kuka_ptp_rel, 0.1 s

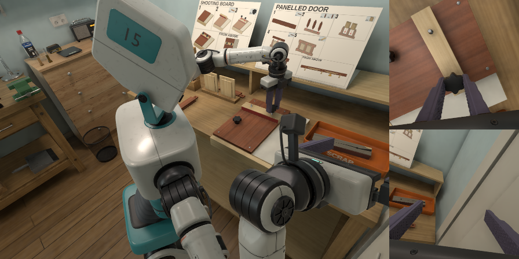R joints 8 80 66 125 -87 90 4, 375 -405 1238, 95 13 -29, 22 -92 33, 128. L joints 108 13 -98 56 -74 97 140, 576 105 950, 1 0 -100, 99 13 1, 35. Torso joints 254. Base. Camera 31 -559 1562, 19 74 -65, 93 -35 -13

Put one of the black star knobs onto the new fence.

L: PTP_REL {A1 -0.23, A2 0.03, A3 -0.09, A4 0.12, A5 -0.11, A6 -0.27, A7 0.05}
L: GRIP(26.3)
